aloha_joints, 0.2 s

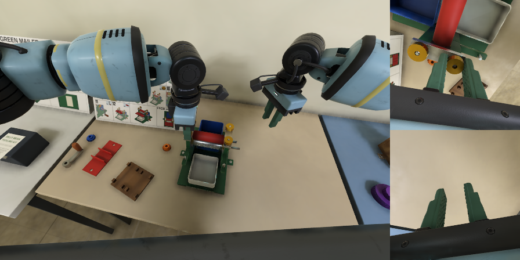R joints 107 48 -82 99 -93 95 -52, 514 -260 972, 0 0 -100, 98 22 0, 28. L joints 120 12 -98 92 97 -83 160, 472 1 975, 0 0 -100, -99 14 0, 23. Torso joints 441. Base. Head -3 50. Camera 171 -4 1348, 64 -3 -77, -5 -100 0
[2.095, 0.216, -1.711, 1.602, 1.694, -1.454, 2.797, 0.21, 1.868, 0.834, -1.429, 1.729, -1.625, 1.654, -0.905, 0.25, 0.441, 0.000, 0.000, 0.000, -0.050, 0.880]

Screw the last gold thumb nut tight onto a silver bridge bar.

[2.092, 0.216, -1.712, 1.602, 1.691, -1.452, 2.797, 0.00, 1.868, 0.833, -1.429, 1.728, -1.625, 1.654, -0.905, 0.25, 0.441, 0.000, 0.000, 0.000, -0.049, 0.880]
